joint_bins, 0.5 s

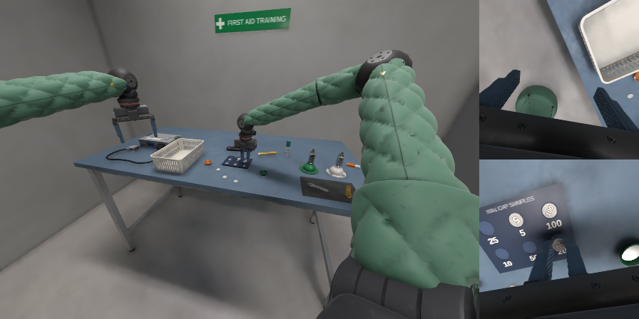R joints -37 127 19 99 118 -64 76, 753 -541 35, 0 0 -100, -82 -57 0, 19. L joints 107 11 -91 68 -76 98 -123, 893 -91 218, 0 0 -100, 0 -100 0, 110. Torso joints 502. Camera 138 -58 441, 72 -52 -46, -58 -81 0

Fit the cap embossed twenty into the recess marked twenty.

125 128 128 129 126 132 129 35 128 128 128 128 128 128 128 255 128
